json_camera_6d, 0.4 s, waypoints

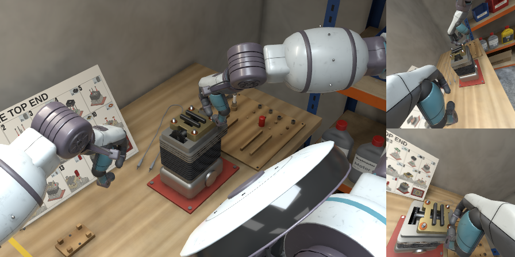R 54 -29 1189, 2 76 64, -42 -58 70, 1, tips 24 41 133, 27 70 136, 9 54 81. L -184 103 1026, 1 76 65, -27 62 -73, 12, tips 24 -35 134, 26 -81 136, 9 -54 93. Base. Camera 1786, -1 -76 -65
{"right": {"position": [0.054, -0.029, 1.189], "rotation": [-0.909, 0.280, -0.309, -0.416, -0.580, 0.700], "gripper": 0.001, "thumb": [0.024, 0.041, 0.133], "index": [0.027, 0.070, 0.136], "middle": [0.009, 0.054, 0.081]}, "left": {"position": [-0.184, 0.103, 1.026], "rotation": [0.962, 0.172, -0.213, -0.274, 0.624, -0.732], "gripper": 0.012, "thumb": [0.024, -0.035, 0.134], "index": [0.026, -0.081, 0.136], "middle": [0.009, -0.054, 0.093]}, "base": [0.000, 0.000, 0.000]}

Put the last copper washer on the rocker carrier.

{"right": {"position": [0.054, -0.029, 1.189], "rotation": [-0.909, 0.280, -0.309, -0.416, -0.580, 0.700], "gripper": 0.005, "thumb": [0.024, 0.038, 0.133], "index": [0.027, 0.072, 0.136], "middle": [0.009, 0.054, 0.081]}, "left": {"position": [-0.184, 0.103, 1.027], "rotation": [0.962, 0.172, -0.213, -0.274, 0.624, -0.732], "gripper": 0.012, "thumb": [0.024, -0.034, 0.134], "index": [0.026, -0.081, 0.136], "middle": [0.009, -0.054, 0.093]}, "base": [0.000, 0.000, 0.000]}
